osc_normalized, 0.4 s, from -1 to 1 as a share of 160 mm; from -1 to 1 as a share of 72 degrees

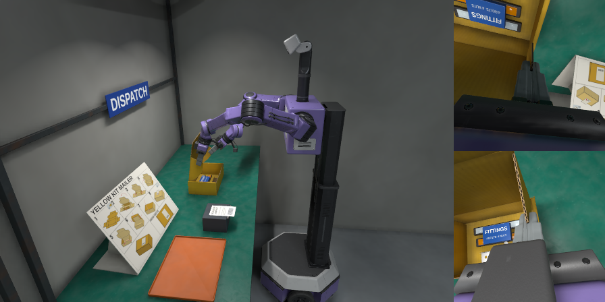R 572 -35 166, 75 -2 -66, -4 -100 -1, 2. L 593 191 193, 30 1 -95, -4 100 0, 2. Base. Camera 241 1463 797, 14 -91 -38, -99 -14 -3

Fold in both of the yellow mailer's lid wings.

[-0.111, 0.008, -0.162, 0.003, -0.217, -0.012, 1.00, -0.168, 0.001, -0.145, -0.003, -0.217, 0.008, 1.00, 0.000, 0.000, 0.000]
